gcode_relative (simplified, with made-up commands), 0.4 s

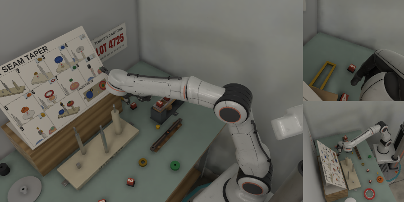R 668 124 78, 29 2 -96, 6 -100 0, 26, tips 21 33 177, 22 100 178, 9 62 105, -14 57 94, -30 55 85. Camera -52 585 920, 55 -44 -71, -63 -78 -1

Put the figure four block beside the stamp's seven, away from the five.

G91 G1 X4.4 Y-1.8 Z-14.8 A0.0 B0.0 C0.0 S18.0
M100 (thumb) -0.2 6.1 -1.0
M100 (index) 0.2 -5.2 -1.0
M100 (middle) 0.1 0.1 -1.0
M100 (ring) 0.0 0.0 -1.0
M100 (little) 0.4 0.0 -1.1
